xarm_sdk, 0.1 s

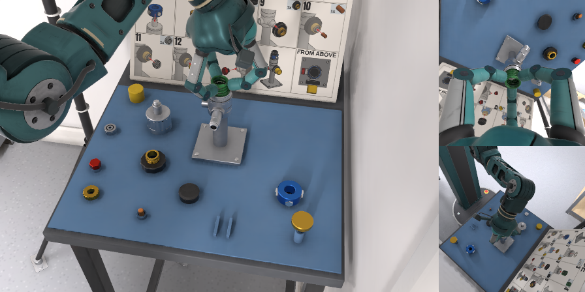R 556 -228 136, 0 0 -100, -5 100 0, 23, tips 0 -18 135, 18 10 136, -18 10 136. Base. Camera 14 -358 613, 65 16 -74, 23 -97 -1
arm.set_servo_cartesian([556.2, -227.9, 135.8, 180.0, 0.0, -177.0])
arm.set_gripper_position(132)
arm.move_thumb(0.0, -18.1, 135.4)
arm.move_index(17.7, 10.2, 136.1)
arm.move_middle(-18.1, 10.4, 136.2)
base.move(0.0, 0.0, 0.0)

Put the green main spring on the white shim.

arm.set_servo_cartesian([556.8, -227.2, 128.7, 180.0, 0.0, -177.0])
arm.set_gripper_position(46)
arm.move_thumb(0.0, -17.2, 134.4)
arm.move_index(11.8, 7.2, 133.1)
arm.move_middle(-12.1, 7.5, 132.4)
base.move(-0.1, 0.0, 0.0)
